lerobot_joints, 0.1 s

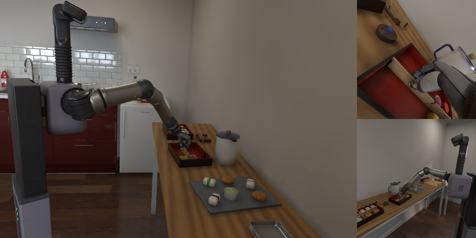R joints 107 3 19 67 89 30 -81, 660 -114 37, 5 0 -100, 92 -38 4, 0, tips 13 33 105, 20 46 106, 5 46 105, -8 35 50. Torso joints 820. Base. Camera -242 -1143 557, 62 75 -25, 78 -62 7
{"j1.pos": 107.2, "j2.pos": 3.1, "j3.pos": 19.1, "j4.pos": 66.9, "j5.pos": 88.8, "j6.pos": 29.9, "j7.pos": -81.0, "grip.pos": 1, "thumb_x.pos": 12.5, "thumb_y.pos": 32.7, "thumb_z.pos": 104.9, "index_x.pos": 20.2, "index_y.pos": 45.6, "index_z.pos": 105.8, "middle_x.pos": 5.3, "middle_y.pos": 45.8, "middle_z.pos": 104.8, "ring_x.pos": -8.3, "ring_y.pos": 35.4, "ring_z.pos": 49.8, "t1.pos": 819.6, "forward.pos": 0.0, "left.pos": 0.0, "turn_left.pos": 0.0}

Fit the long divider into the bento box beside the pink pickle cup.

{"j1.pos": 106.1, "j2.pos": 2.9, "j3.pos": 19.5, "j4.pos": 65.3, "j5.pos": 89.8, "j6.pos": 30.6, "j7.pos": -82.7, "grip.pos": 0, "thumb_x.pos": 14.1, "thumb_y.pos": 38.8, "thumb_z.pos": 103.0, "index_x.pos": 19.6, "index_y.pos": 42.1, "index_z.pos": 104.5, "middle_x.pos": 5.2, "middle_y.pos": 43.7, "middle_z.pos": 103.7, "ring_x.pos": -8.3, "ring_y.pos": 34.4, "ring_z.pos": 50.8, "t1.pos": 819.6, "forward.pos": 0.0, "left.pos": 0.0, "turn_left.pos": 0.0}
